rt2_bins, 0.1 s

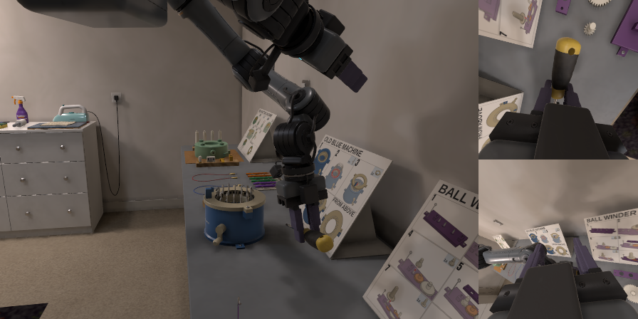R 435 -72 479, 59 71 -39, 58 -71 -41, 58. L 403 30 142, 17 -8 -98, -91 -38 -13, 27. Base. Camera 322 -689 473, -9 97 -23, 100 10 1

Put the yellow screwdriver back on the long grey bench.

0 128 128 128 128 128 128 98 123 128 112 133 137 135 255 128 128 128
